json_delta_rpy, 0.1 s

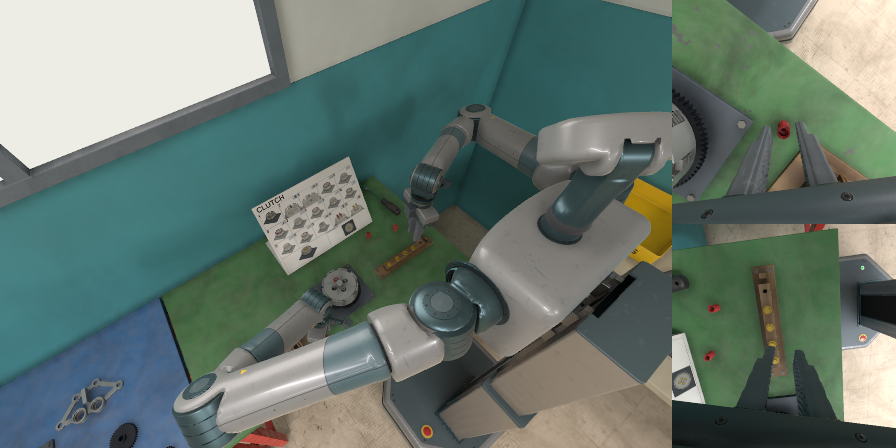R 375 -34 198, 0 0 -100, -96 27 0, 25. L 326 381 35, 1 0 -100, -69 72 0, 31. Base. Camera -1 473 1065, 53 -30 -80, -57 -82 -8

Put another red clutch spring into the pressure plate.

{"left": {"position": {"x": -0.5, "y": -0.3, "z": 0.3}, "grip": 0.00}}
